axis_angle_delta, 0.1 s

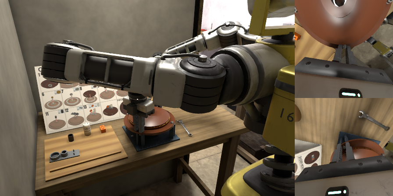R 508 37 90, 0 0 -100, -93 -38 0, 13. L 378 195 89, 0 0 -100, -92 -38 0, 13. Base. Camera -254 493 542, 80 -42 -42, -47 -88 -1

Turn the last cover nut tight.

right position: 0.2 0.1 0.0; rotation: 0.00 0.00 1.00 29.5
left position: -0.2 -0.2 0.0; rotation: 0.00 0.00 1.00 29.5
base: 0.0 0.0 0.0
